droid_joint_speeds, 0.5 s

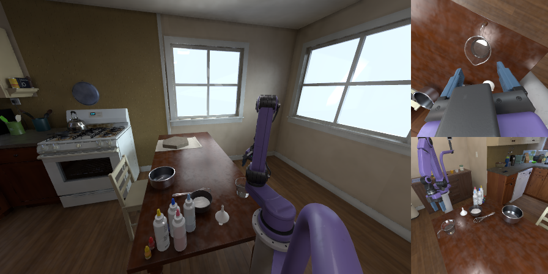R joints 39 40 -4 147 19 26 5, 177 -312 245, 18 -19 -97, -96 18 -21, 78. Camera 29 461 708, 49 -80 -33, -85 -52 0

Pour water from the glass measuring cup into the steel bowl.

[-0.48, 0.78, 0.36, -0.02, 0.74, -0.35, -1.33, 0.21]
